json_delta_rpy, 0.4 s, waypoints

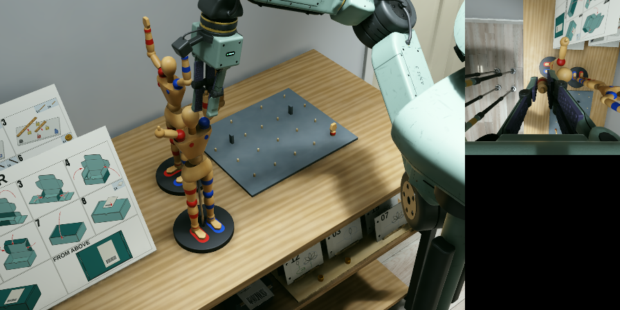R 580 245 384, -1 22 -97, 100 3 0, 16. Base. Camera -206 700 1058, 63 -40 -66, -57 -82 -5

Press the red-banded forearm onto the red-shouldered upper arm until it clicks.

{"arm": {"position": {"x": 40.1, "y": 65.2, "z": 7.5}, "rotation": {"roll": -0.5, "pitch": 0.0, "yaw": 0.9}, "grip": 0.00}}
